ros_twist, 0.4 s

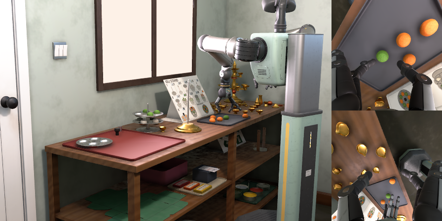R 489 -384 199, -1 0 -100, -100 0 1, 69, tips 0 -44 145, 23 101 131, 0 43 147, -23 101 131. L 502 -47 67, 0 -1 -100, 51 86 -1, 48, tips 0 34 145, 23 -98 133, 0 -32 146, -23 -101 131. Base. Camera -1413 1855 532, 79 -59 -17, -60 -80 0

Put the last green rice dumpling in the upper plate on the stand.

right_twist: {linear: {x: 0.000, y: 0.000, z: 0.000}, angular: {x: 0.00, y: 0.00, z: 0.00}}
right_gripper: {position: 0.069}
right_thumb: {thumb_x: 0.000, thumb_y: 0.000, thumb_z: 0.000}
right_index: {index_x: 0.000, index_y: 0.000, index_z: 0.000}
right_middle: {middle_x: 0.000, middle_y: 0.000, middle_z: 0.000}
right_ring: {ring_x: 0.000, ring_y: 0.000, ring_z: 0.000}
left_twist: {linear: {x: -0.001, y: -0.033, z: -0.031}, angular: {x: 0.01, y: 0.00, z: -0.08}}
left_gripper: {position: 0.048}
left_thumb: {thumb_x: 0.000, thumb_y: 0.000, thumb_z: 0.000}
left_index: {index_x: 0.000, index_y: 0.000, index_z: 0.000}
left_middle: {middle_x: 0.000, middle_y: 0.000, middle_z: 0.000}
left_ring: {ring_x: 0.000, ring_y: 0.000, ring_z: 0.000}
cmd_vel: {linear: {x: 0.000, y: 0.000}, angular: {z: 0.000}}
